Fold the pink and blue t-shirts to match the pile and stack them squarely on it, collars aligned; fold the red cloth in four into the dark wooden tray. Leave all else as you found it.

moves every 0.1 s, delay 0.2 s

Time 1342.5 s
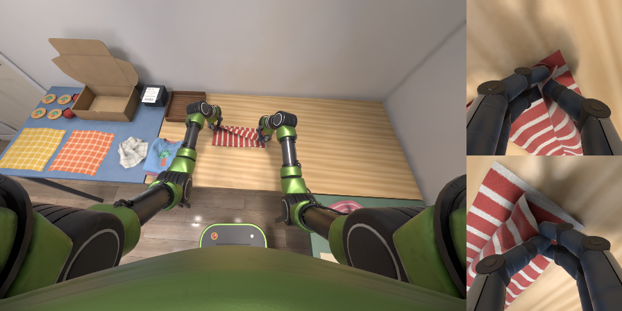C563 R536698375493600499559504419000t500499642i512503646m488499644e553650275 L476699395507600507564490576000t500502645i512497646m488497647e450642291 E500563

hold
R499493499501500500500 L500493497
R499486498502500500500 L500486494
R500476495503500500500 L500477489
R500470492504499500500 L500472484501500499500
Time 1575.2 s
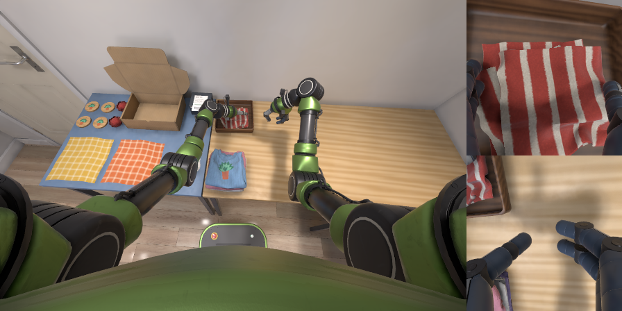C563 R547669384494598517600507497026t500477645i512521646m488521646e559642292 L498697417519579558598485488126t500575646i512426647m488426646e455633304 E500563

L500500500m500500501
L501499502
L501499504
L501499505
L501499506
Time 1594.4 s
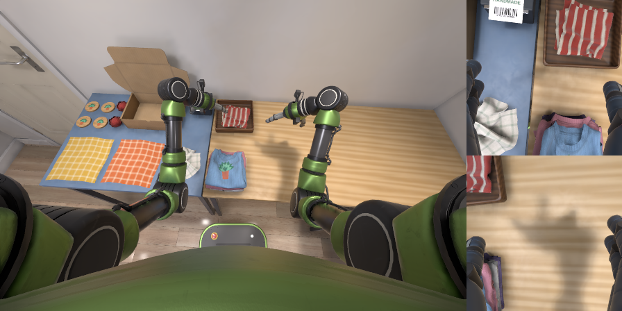C563 R556654369495594534600506498126t500425646i512574646m488574647e561649278 L471649380504590544600498495126t500575645i512426646m488426647e446646284 E500563

R504495491502500500500 L482496483
R504495491502500500500 L482496483
R505495491502500500500 L482497483
R505495491502500500500 L482497483
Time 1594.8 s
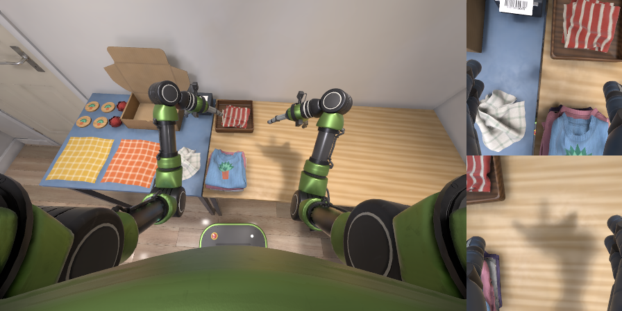C563 R557653367495593536600506498126t500425646i512574646m488574647e561649276 L465648375504590544600498495126t500575645i512426646m488426647e444648281 E500563

R505495491502500500500 L482497483
R505496490502500500500 L481497483499500500500
R505496490502500500500 L481497482
R505495490502500500500 L481497483
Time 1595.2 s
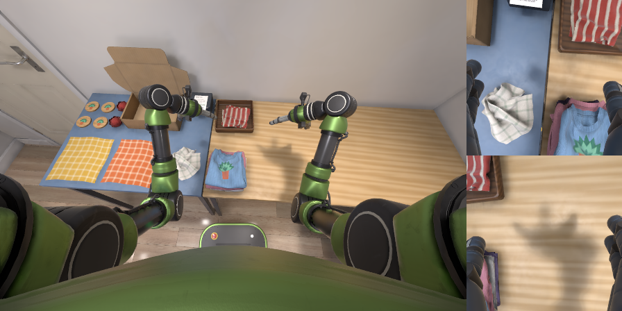C563 R559651364495592538600506498126t500425646i512574646m488574647e562650274 L460647370504590543600498495126t500575645i512426646m488426647e443649277 E500563

R505495491502500500500 L481498483
R505495491502500500500 L481499483
R505496491502500500500 L481499484
R504497492502500500500 L484499486
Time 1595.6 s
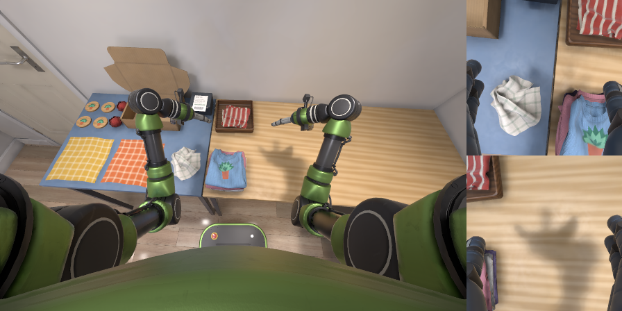C563 R561650362495591540600507498126t500425646i512574646m488574647e562651272 L454647365504590543600498495126t500575645i512426646m488426647e441650274 E500563

R503498493 L488499489499500501500
L492499493
hold
R500499499
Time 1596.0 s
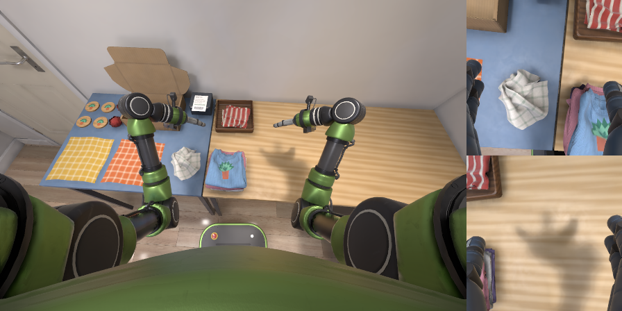C563 R562649359495591542600507498126t500425646i512574646m488574647e562651270 L448646360504590543600498495126t500575645i512426646m488426647e440651271 E500563

L500500499
hold
hold
hold
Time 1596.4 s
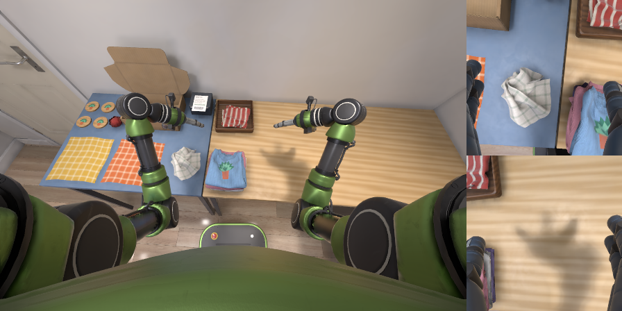C563 R562649359495591542600507498126t500425646i512574646m488574647e562651269 L447646359504591542600499495126t500575645i512426646m488426647e439651271 E500563

hold
hold
hold
hold
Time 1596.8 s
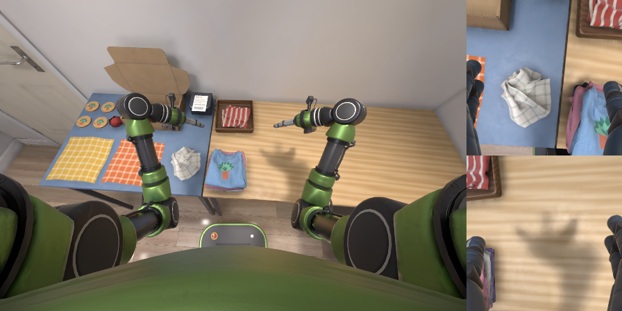C563 R562649359495591542600507498126t500425646i512574646m488574647e562651270 L447646359504591542600499495126t500575645i512426646m488426647e439651271 E500563

hold
hold
hold
hold
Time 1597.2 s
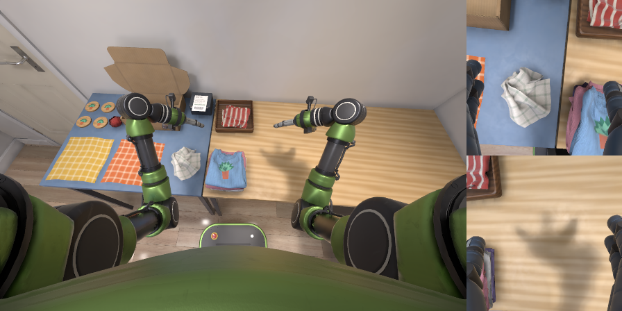C563 R562649359495591542600507498126t500425646i512574646m488574647e562651269 L447646359504591542600499495126t500575645i512426646m488426647e439651271 E500563

done
